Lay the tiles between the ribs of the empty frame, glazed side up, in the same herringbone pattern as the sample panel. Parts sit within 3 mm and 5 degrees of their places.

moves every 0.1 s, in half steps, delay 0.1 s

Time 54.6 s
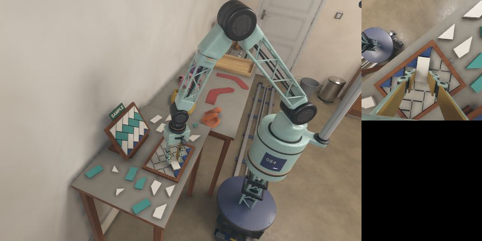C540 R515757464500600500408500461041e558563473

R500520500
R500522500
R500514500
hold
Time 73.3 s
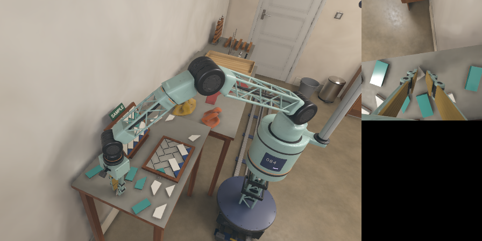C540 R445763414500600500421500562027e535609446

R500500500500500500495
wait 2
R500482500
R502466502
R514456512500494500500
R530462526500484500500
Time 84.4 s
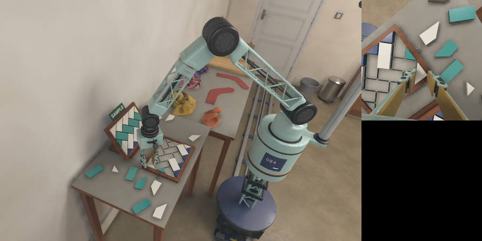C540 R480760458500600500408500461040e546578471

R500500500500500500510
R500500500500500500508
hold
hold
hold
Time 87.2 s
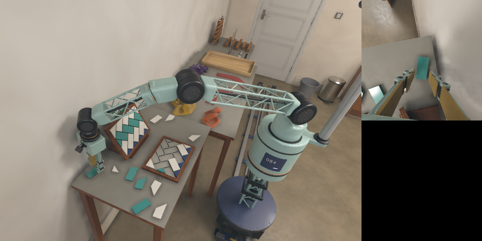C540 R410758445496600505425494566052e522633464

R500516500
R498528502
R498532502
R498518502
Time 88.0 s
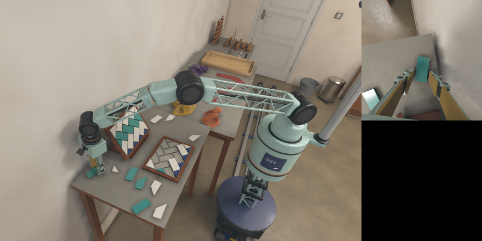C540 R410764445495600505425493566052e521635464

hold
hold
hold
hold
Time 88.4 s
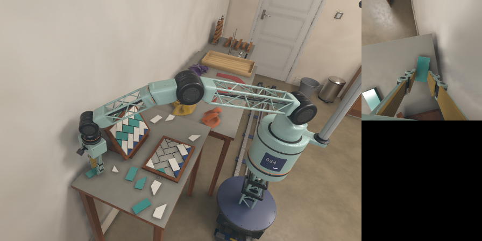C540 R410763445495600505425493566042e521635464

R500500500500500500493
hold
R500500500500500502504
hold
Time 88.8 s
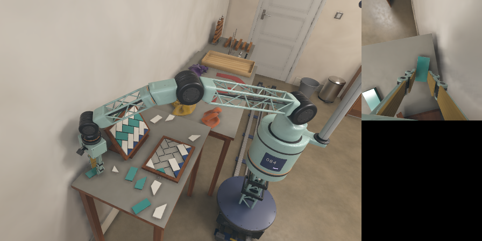C540 R410763445495600505425493566041e521635464

hold
hold
hold
R500482498
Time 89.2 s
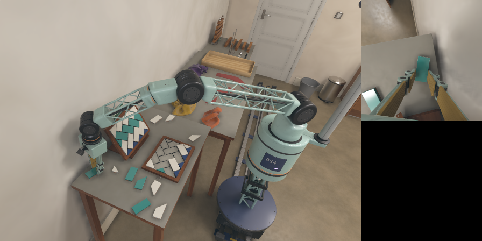C540 R410763445494600505425493566041e522634464

R504466498
R518454500
R536458502500500498500
R566466505
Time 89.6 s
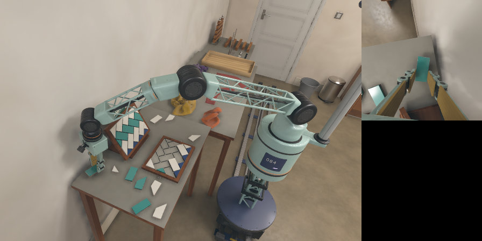C540 R412757445494600505425492566041e523628464

R588468507
R608474511500504498500
R618478513500506496500
R624484515500508494500
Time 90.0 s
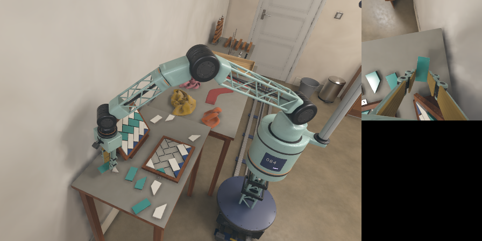C540 R431752447492600504426491567041e532605464

R626488517500510492500
R626492519502514492500
R626496521502516492500
R626498523502518494500
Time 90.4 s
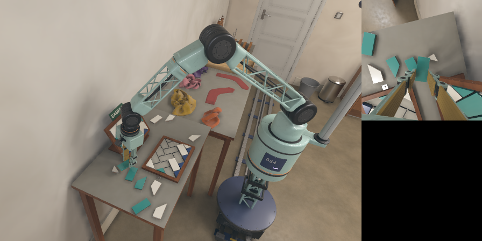C540 R457749450492600504432492572041e543584465

R624502525500520494500
R624506525500526494500
R624510529500528492500
R614518529502530492500
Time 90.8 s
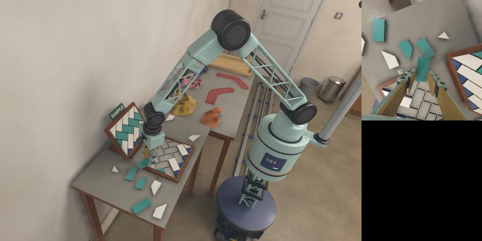C540 R483750455493600505444492583041e553570467

R600524527502528494500
R572528519502522494500
R542526512500514496500
R516520506500508496500
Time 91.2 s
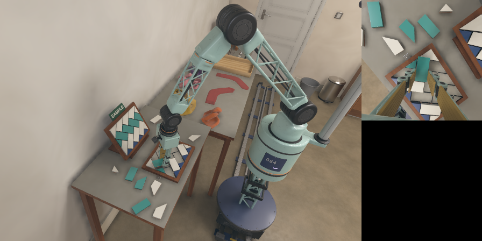C540 R502754460496600506459493591041e557565468

hold
hold
hold
R500502500
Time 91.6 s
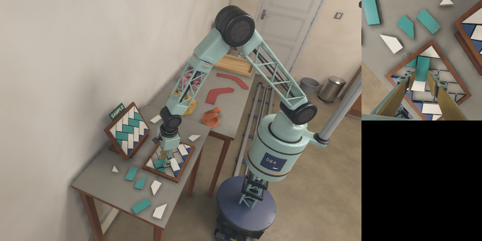C540 R503756461497600506461493592041e556566468

R500510500
R500518500
R498518500
R500512500
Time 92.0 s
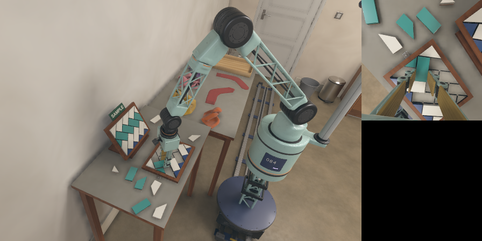C540 R503759461497600506461493592041e555568467

R500504500
R500502500
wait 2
R500500500500500500510
R500500500500500500507
hold
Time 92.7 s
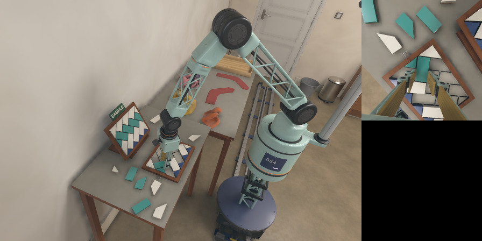C540 R503760460497600506461493592041e554569467

hold
hold
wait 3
R500484500
R500470498500498500503
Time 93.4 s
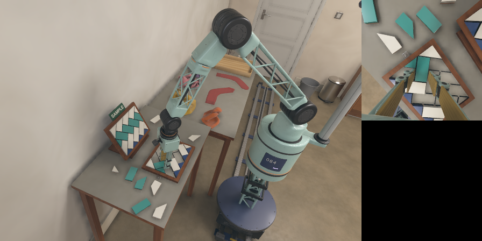C540 R503760460497600506461493592049e554569467

R496466486500490500500
R490476466498480500500
R481484434498462498500
R475486408496444496500
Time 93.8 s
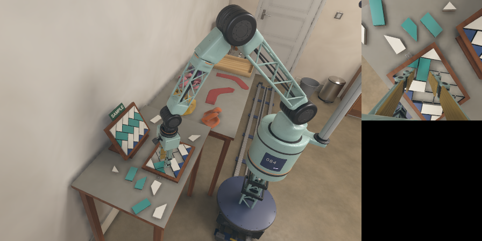C540 R502755457497600505455494589052e557565466

R469496392496436496500
R467506392496436496500
R473514404494442496500
R477520422494452496500
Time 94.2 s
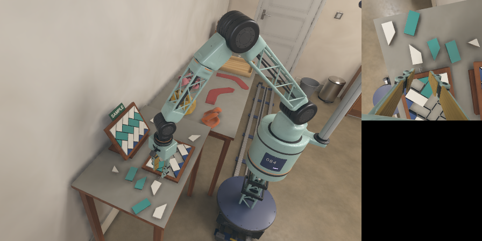C540 R496753437498600503422497563052e557569455

R486522452494470498500
R492522474496484500500
R496514492
hold
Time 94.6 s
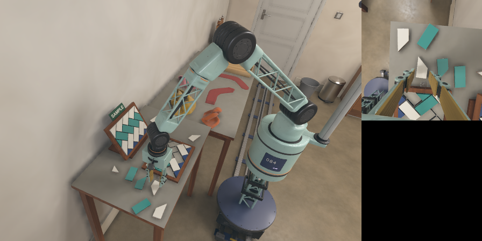C540 R493757426501600501409500541052e555575449

hold
hold
R500514500
R500528502
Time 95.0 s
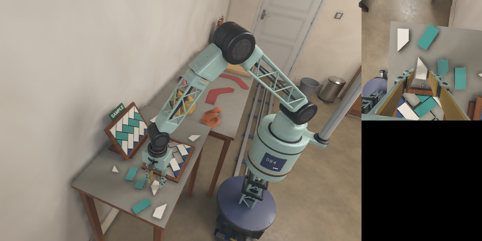C540 R493758426500600500409500541052e554575449

R500530502
R500518500
R500506500
R500504500
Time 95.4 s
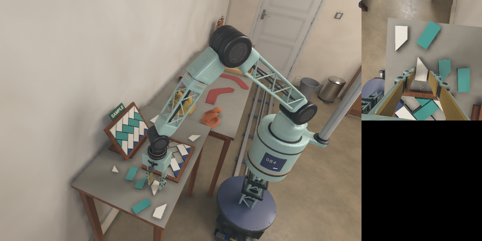C540 R493763426500600500409500541052e552579449

hold
R502500500500500500487
hold
R500500500
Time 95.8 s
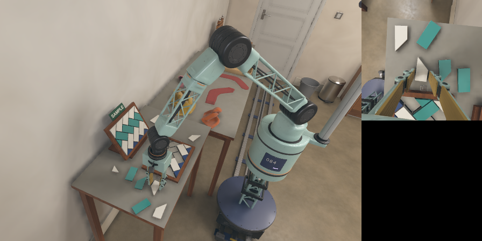C540 R493763426500600500409500541051e552579448

hold
R500500500500500500495
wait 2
R500482500
R500464502500498500500
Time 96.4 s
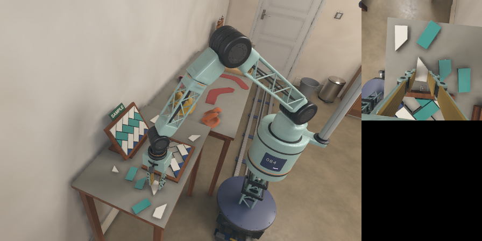C540 R493763426500600500409500541041e552579448

R510452514500486500500
R520456530500470500500
R534468552500448500500
R545476568500434498500
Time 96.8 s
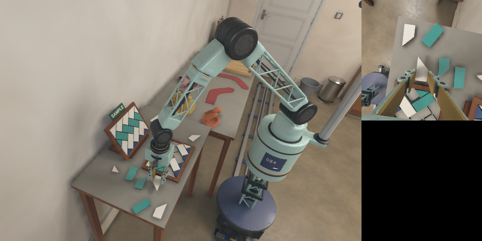C540 R495754430499600500404499527041e556572451

R551492578500426498500
R551502578502426498500
R543514568502436498500
R530522544504456498500
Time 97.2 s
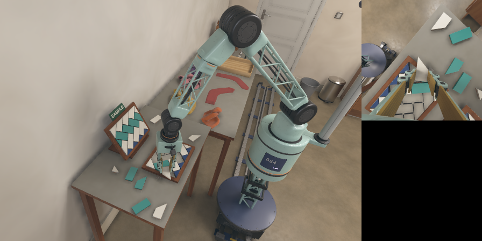C540 R506753445498600499403498475041e560564461

R516522522504476498500
R506512506
R502502502502498498500
hold
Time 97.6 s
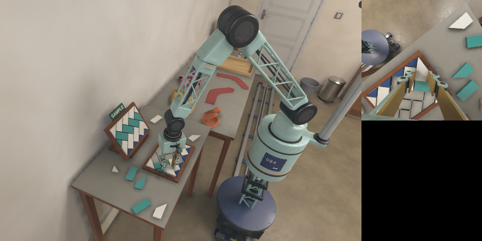C540 R509756450499600500408499461041e558565463

hold
R498506500
R498512500
R500516500
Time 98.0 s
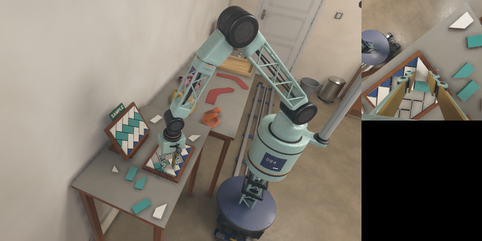C540 R509757450500600500408500461041e558566463

R500512500
hold
hold
hold
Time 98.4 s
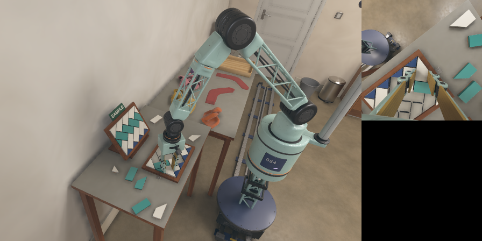C540 R508759450500600500408500461041e556567463

hold
R500500500500500500510
R500500500500500500507
hold
hold
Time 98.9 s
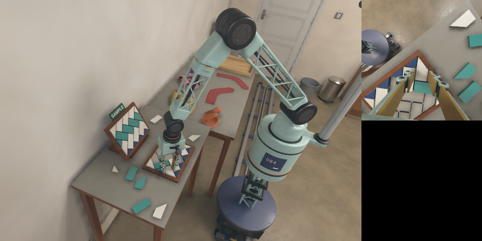C540 R508759450500600500408500461049e556567463

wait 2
R500486500
R498470496500500500540
R490464478500496500540
R474470454500492500540
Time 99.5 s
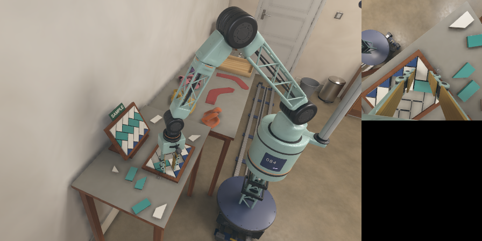C540 R508756450500600500408500461049e558565463

R453480420500488500540
R439486395500486500528
R433494379500482500500
R431500377500482500500
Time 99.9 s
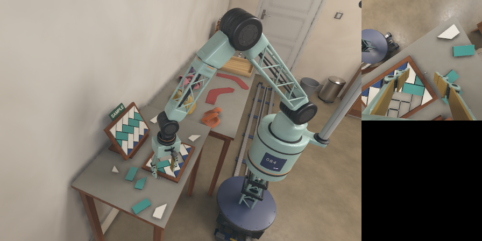C540 R500751435500600500411500454089e559567456

R431508379498482502500
R431514381496482504500
R437522389496482504500
R443528402496486504500
